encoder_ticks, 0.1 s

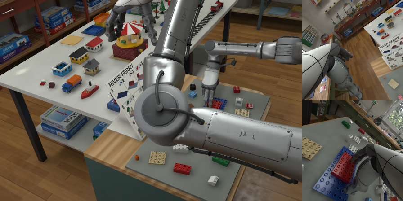R joints 33 52 -25 55 99 -86 -99, 580 -504 57, 0 3 -100, 1 100 3, 76, tips 11 4 134, 26 96 136, 7 96 136, -11 43 71. L joints 88 25 -39 95 52 -116 67, 675 -5 598, 0 0 -100, -100 0 0, 104, tips 9 10 133, 25 -112 135, 6 -113 135, -11 -113 131. Torso joints 913. Base. Camera 293 661 957, 37 -71 -60, -90 -42 -6
2422,2640,1762,2673,3170,1066,921,76,11,4,134,26,96,136,7,96,136,-11,43,71,3052,2329,1609,3125,2638,733,2807,104,9,10,133,25,-112,135,6,-113,135,-11,-113,131,913,0,0,2048

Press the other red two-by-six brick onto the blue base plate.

2416,2645,1755,2681,3155,1075,926,76,11,4,134,26,96,136,6,96,138,-11,43,71,3052,2329,1609,3126,2639,733,2807,104,9,10,133,25,-112,135,6,-113,135,-11,-113,131,913,0,0,2048
